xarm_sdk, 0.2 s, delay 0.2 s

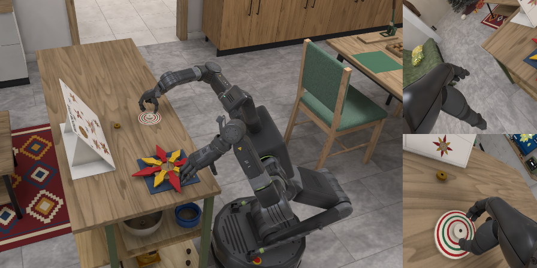R 550 -416 836, 0 0 -100, 87 -49 0, 47, tips 15 16 124, 23 78 125, 6 78 126, -10 40 66, -22 39 59. L 459 326 1083, 0 0 -100, -100 0 0, 96, tips 15 12 123, 21 -106 124, 4 -106 125, -13 -107 122, -28 -104 102. Base. Camera 719 1315 2103, -20 -75 -63, -98 21 5
right.set_servo_cartesian([550.4, -416.4, 836.0, -179.8, 0.1, 60.7])
right.set_gripper_position(414)
right.move_thumb(15.2, 16.0, 124.2)
right.move_index(23.3, 77.8, 125.3)
right.move_middle(6.4, 77.8, 125.6)
right.move_ring(-10.1, 40.0, 66.5)
right.move_little(-21.7, 38.7, 59.2)
left.set_servo_cartesian([459.2, 326.1, 1083.2, 179.9, 0.0, -90.0])
left.set_gripper_position(850)
left.move_thumb(15.0, 12.1, 123.0)
left.move_index(21.1, -105.7, 124.2)
left.move_middle(4.0, -106.3, 125.3)
left.move_ring(-12.5, -106.9, 121.6)
left.move_little(-28.1, -104.4, 102.2)
base.move(0.0, 0.0, 0.0)

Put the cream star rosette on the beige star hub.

right.set_servo_cartesian([550.6, -416.0, 814.9, -179.8, 0.0, 60.7])
right.set_gripper_position(412)
right.move_thumb(15.3, 15.8, 124.5)
right.move_middle(6.4, 77.7, 125.6)
right.move_ring(-10.2, 40.4, 66.3)
right.move_little(-21.4, 38.6, 59.2)
left.set_servo_cartesian([459.1, 326.2, 1083.2, 179.9, -0.1, -90.0])
left.move_thumb(15.0, 12.0, 123.1)
left.move_middle(4.0, -106.2, 125.3)
base.move(0.1, 0.0, 0.0)
